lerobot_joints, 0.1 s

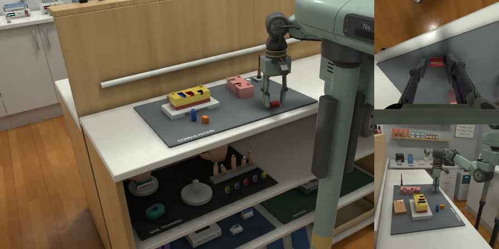R joints 65 102 -72 129 -69 96 -104, 576 10 39, 1 0 -100, 16 99 0, 42. Torso joints 577. Base. Camera -405 555 525, 87 -21 -45, -28 -96 -8
{"j1.pos": 65.5, "j2.pos": 102.5, "j3.pos": -71.7, "j4.pos": 128.8, "j5.pos": -69.2, "j6.pos": 95.9, "j7.pos": -104.1, "grip.pos": 35, "t1.pos": 577.2, "forward.pos": 0.0, "left.pos": 0.0, "turn_left.pos": 0.0}

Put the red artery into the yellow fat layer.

{"j1.pos": 65.3, "j2.pos": 102.5, "j3.pos": -71.7, "j4.pos": 128.6, "j5.pos": -69.0, "j6.pos": 96.0, "j7.pos": -104.2, "grip.pos": 21, "t1.pos": 577.2, "forward.pos": 0.0, "left.pos": 0.1, "turn_left.pos": 0.0}
